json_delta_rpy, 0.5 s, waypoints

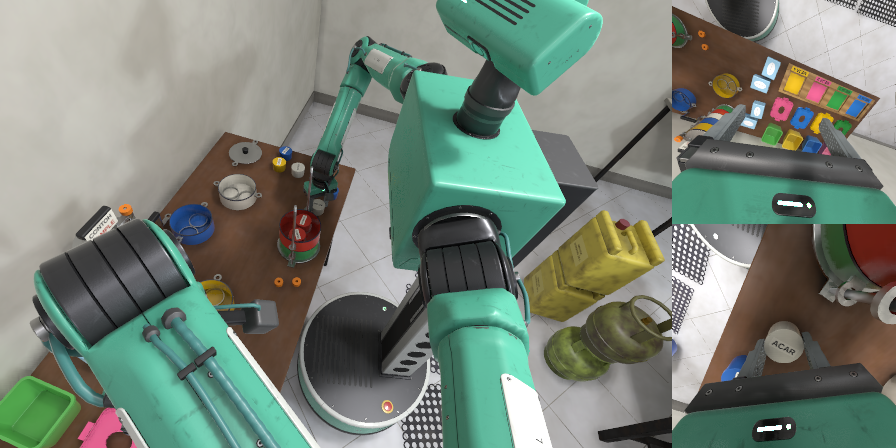R 293 -338 794, 0 0 -100, 86 51 0, 53. L 427 403 1314, 1 1 -100, 0 100 1, 110. Base. Camera 303 505 1747, -7 -62 -78, -99 -6 13

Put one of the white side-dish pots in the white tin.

{"right": {"position": {"x": 6.2, "y": -7.5, "z": 49.2}, "rotation": {"roll": 0.0, "pitch": 0.1, "yaw": 1.1}, "grip": 0.41}, "left": {"position": {"x": 0.1, "y": -0.2, "z": 0.0}, "rotation": {"roll": 0.0, "pitch": -0.1, "yaw": 0.0}}}
